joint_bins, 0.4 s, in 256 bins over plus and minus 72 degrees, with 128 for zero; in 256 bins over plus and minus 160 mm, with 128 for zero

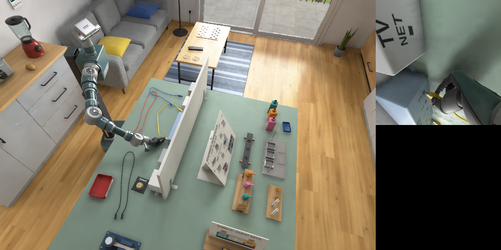R joints 64 75 -95 65 -22 37 -93, 591 -477 892, 81 58 -8, -2 -10 -99, 1, tips 17 36 124, 16 58 125, 6 45 63, -10 43 56, -22 42 51. Torso joints 722. Base. Camera 813 -1389 2289, -3 60 -80, 100 3 -1

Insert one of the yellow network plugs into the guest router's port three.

128 127 128 126 128 129 128 0 128 128 128 128 128 128 128 128 128 128 128 128 128 128 128 128 128 128 128
